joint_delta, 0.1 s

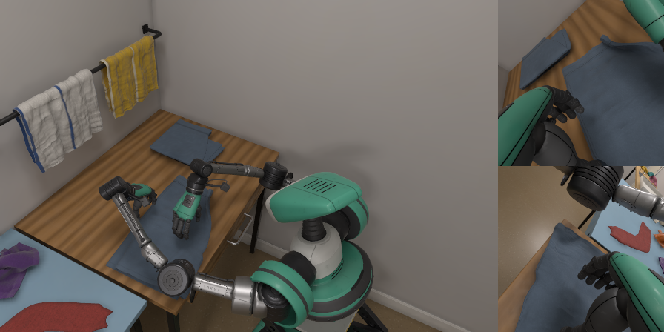R joints 106 1 -61 73 97 -86 -29, 494 160 934, -2 -2 -100, -21 98 -1, 70, tips 15 4 124, 21 89 126, 4 89 125, -13 89 122, -27 88 109. L joints 105 30 -45 52 91 -101 -55, 670 214 942, 0 0 -100, -21 98 0, 70, tips 15 -5 124, 21 -89 126, 4 -89 125, -13 -90 121, -27 -90 109. Torso joints 98. Base. Camera -61 711 1952, 39 -62 -67, -80 -60 9

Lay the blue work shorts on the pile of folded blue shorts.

R487506493512493509501501t500501500i500500500m500500500r500500500l499504499 L486514484522515519504501t500500500i500500500m500500500r500500500l500498500
